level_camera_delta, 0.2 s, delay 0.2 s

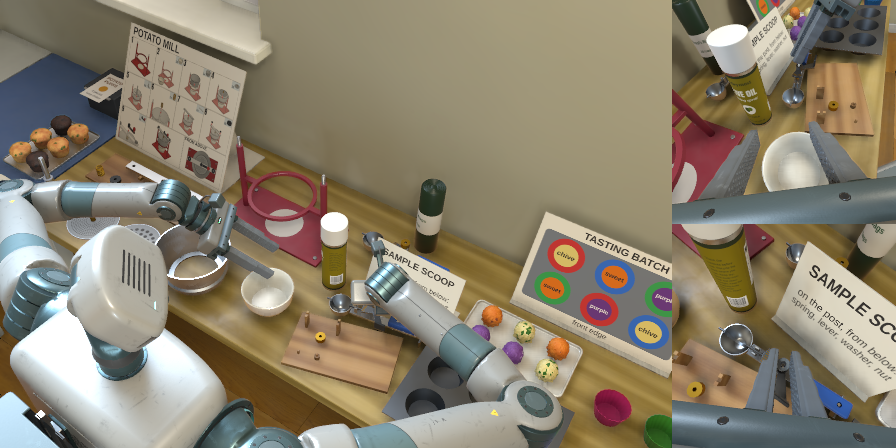R 102 1228 941, -1 86 52, 100 1 1, 16. L -140 1175 1015, 76 64 -7, -9 0 -100, 68. Base. Camera 1317, 1 72 69, 100 -1 0

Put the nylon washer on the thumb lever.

R500516500500500500498 L500500500 B500500500
